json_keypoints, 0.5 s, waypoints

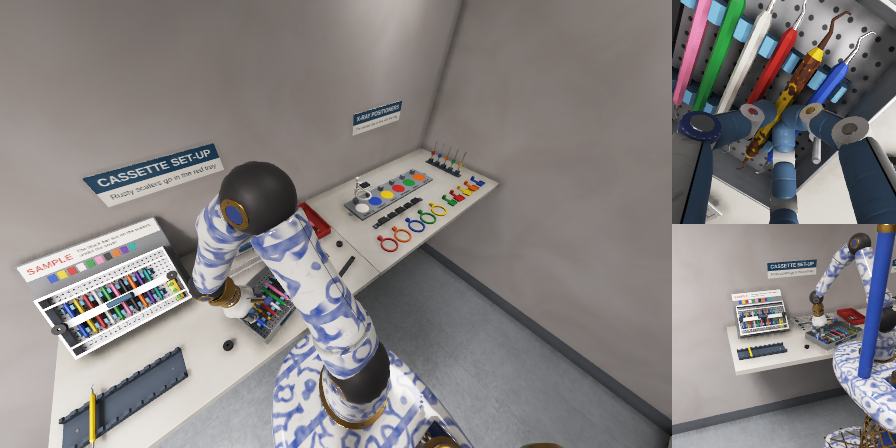R 405 102 40, 7 -21 -97, -29 93 -23, 4, tips 0 -15 147, 6 4 146, -7 4 146. Base. Camera 3 99 734, 55 -45 -71, -64 -77 0
{"arm": {"points": [396.4, 127.9, 156.7, 408.8, 91.1, 42.6, 401.8, 113.4, 37.2], "thumb": [0.0, -15.2, 146.7], "index": [6.1, 3.7, 145.8], "middle": [-6.7, 3.7, 146.2]}, "base": [0.0, 0.0, 0.000]}

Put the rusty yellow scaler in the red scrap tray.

{"arm": {"points": [401.9, 119.5, 200.6, 412.8, 85.0, 85.8, 407.1, 103.7, 81.4], "thumb": [0.0, -9.7, 144.4], "index": [0.9, 0.2, 142.8], "middle": [-0.7, -0.2, 142.7]}, "base": [0.1, 0.0, 0.000]}
